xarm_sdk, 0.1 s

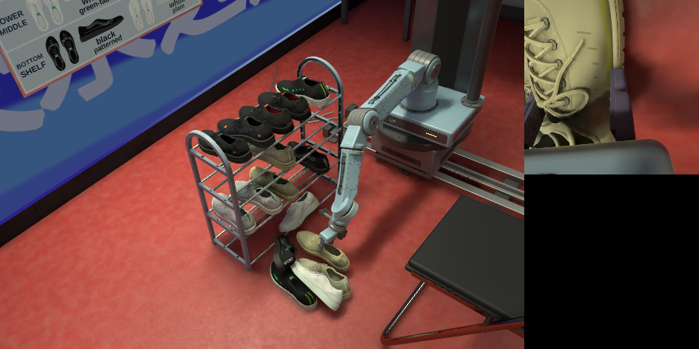R 732 16 75, 22 -19 -96, -97 6 -24, 60. Base. Camera 1738 748 1593, -51 -54 -67, -66 75 -10
arm.set_servo_cartesian([732.1, 16.1, 74.8, -166.2, -9.8, -95.9])
arm.set_gripper_position(705)
base.move(0.0, 0.0, 0.0)

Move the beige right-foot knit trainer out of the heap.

arm.set_servo_cartesian([718.8, 16.0, 102.1, -174.8, -10.0, -94.5])
arm.set_gripper_position(598)
